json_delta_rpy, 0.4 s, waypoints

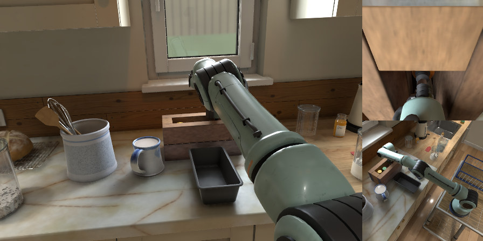R 237 -820 997, 3 0 -100, -24 97 -1, 0. Camera 441 129 1397, -6 -94 -35, -100 8 -4

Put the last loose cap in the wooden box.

{"arm": {"position": {"x": 0.2, "y": 0.3, "z": -44.4}, "rotation": {"roll": -0.1, "pitch": 0.0, "yaw": 0.0}}}
